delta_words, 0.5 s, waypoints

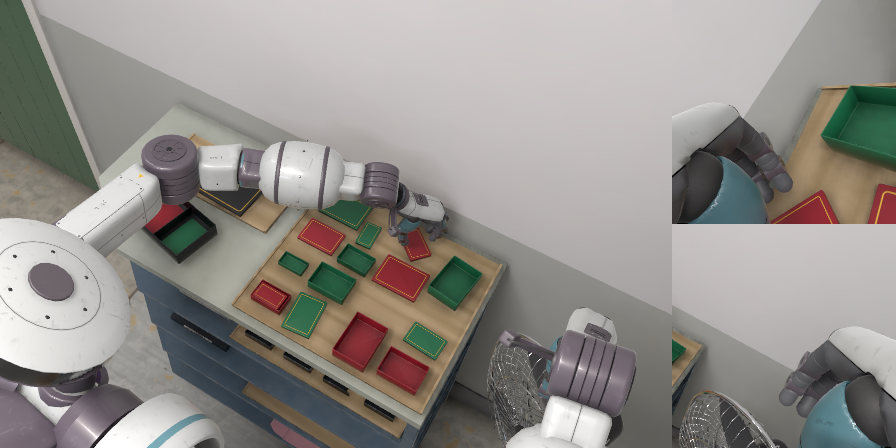R 372 950 418, 0 100 0, 61 0 79, 76, tips 22 10 153, 30 107 155, 6 106 155. L 242 1349 927, -1 100 3, -95 0 -31, 50, tips 21 -23 153, 30 -93 155, 6 -93 154. Base. Camera 2267, 2 81 58, 100 -3 0

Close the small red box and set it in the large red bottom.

R right 0 open 1t500500500i500500500m500500500 L right 1 down 26 tipaway 0 open 1t500500500i500500500m500500500 B500500500
